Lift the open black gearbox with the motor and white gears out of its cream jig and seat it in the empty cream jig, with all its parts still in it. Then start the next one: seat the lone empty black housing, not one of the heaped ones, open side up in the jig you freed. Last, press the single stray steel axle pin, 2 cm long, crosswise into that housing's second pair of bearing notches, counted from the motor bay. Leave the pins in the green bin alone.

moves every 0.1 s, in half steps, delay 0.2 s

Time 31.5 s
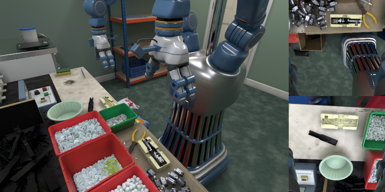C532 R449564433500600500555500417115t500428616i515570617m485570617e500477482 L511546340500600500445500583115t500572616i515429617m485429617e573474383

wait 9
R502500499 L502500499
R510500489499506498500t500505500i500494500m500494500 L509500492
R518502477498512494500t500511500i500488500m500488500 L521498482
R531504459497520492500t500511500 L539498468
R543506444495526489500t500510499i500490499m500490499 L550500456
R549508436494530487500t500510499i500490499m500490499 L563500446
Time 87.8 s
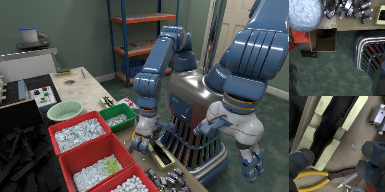C532 R501612352503599485445489417054t500461611i515539612m485537611e527539430 L542574312500600500445500583115t500572616i515429617m485429617e586505375

R496500498498490504500t500511499i500490499m500489499
R496500498499490503500t500513499i500487499m500487499
R498500497499488503500t500512500i500487500m500488500
R498502497498488504500t500505500i500489500m500495500
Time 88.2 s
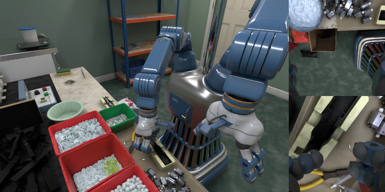C532 R501612351502599483453486413031t500473608i515527610m485525610e526539430 L542574312500600500445500583115t500572616i515429617m485429617e586505375

R497500495498488504500t500505500i500494500m500495500
R497500495498488504500t500501499i500499499m500498499
R498502497499490503500t500505498i500498498m500496498
R498500497499490503500t500501499i500498499m500499499
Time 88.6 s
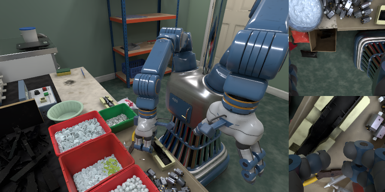C532 R500612350501598482461484409013t500481608i515517610m485517610e526540430 L542574312500600500445500583115t500572616i515429617m485429617e586505375

R498500497498488504500t500503498i500496498m500497498
R498500497498488504500t500504497i500495498m500496498
R498500497498488504500t500501501i500499501m500500501
R497500495498488504500t500500501i500500501m500500501
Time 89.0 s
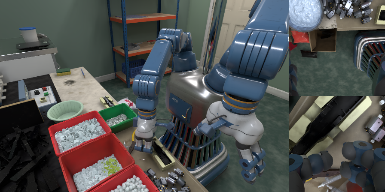C532 R499613349500598481470482406008t500484606i515515608m485515608e526541430 L542574312500600500445500583115t500572616i515429617m485429617e586505375

R497500495499490503500t500498503m500502502
R498500497499490503500i500501501m500501501
R498500497498488504500t500499501
R498500497497488502500
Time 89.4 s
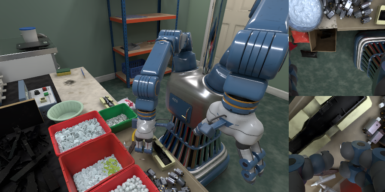C532 R499613348500598480478481404007t500484607i515514609m485514609e525542430 L542574312500600500445500583115t500572616i515429617m485429617e586505375

R498500497498488501500
R496500498499488503500
R498502497498488504500
R498500497498490504500
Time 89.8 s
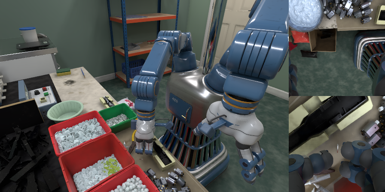C532 R498613347500598479487479403008t500484608i515514609m485514609e525543430 L542574312500600500445500583115t500572616i515429617m485429617e586505375

R497500495499490503500
R492508491
R486514490
R483518492
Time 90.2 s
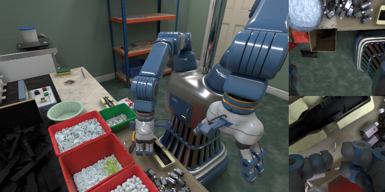C532 R497613346499598478496478403008t500484608i515514609m485514609e524544430 L542574312500600500445500583115t500572616i515429617m485429617e586505375

R485520495498500501500
R490522499
R494522502
R498518501
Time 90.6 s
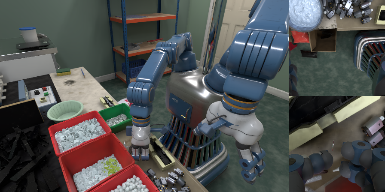C532 R494618345499597477496477403008t500484608i515514609m485514609e523554428 L542574312500600500445500583115t500572616i515429617m485429617e586505375

R504512500
R506506498
R509502499
R508498502
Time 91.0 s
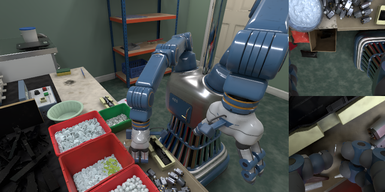C532 R494621345499597477496477403008t500484608i515514609m485514609e523556428 L542574312500600500445500583115t500572616i515429617m485429617e586505375

R507496503
R504490502
R500488500
R497490499
